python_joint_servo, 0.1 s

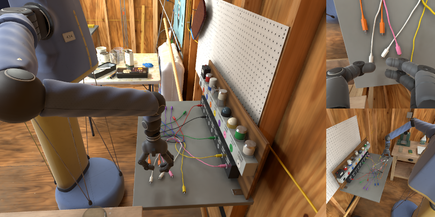R joints 87 51 -113 109 -65 -16 135, 685 -328 70, 9 -3 -100, 98 20 8, 21, tips 0 -23 158, 15 21 160, -15 21 160. Torso joints 854. Base. Camera 874 -969 837, -21 81 -54, 97 26 1
arm.servo_j([1.516, 0.889, -1.973, 1.909, -1.133, -0.274, 2.350])
arm.gripper.move(0.021)
arm.move_thumb(0.000, -0.023, 0.158)
arm.move_index(0.015, 0.021, 0.160)
arm.move_middle(-0.015, 0.021, 0.160)
torso.move(0.854)
base.move(0.000, 0.000, 0.000)

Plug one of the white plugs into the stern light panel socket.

arm.servo_j([1.492, 0.927, -1.968, 1.944, -1.143, -0.307, 2.520])
arm.move_thumb(0.000, -0.022, 0.159)
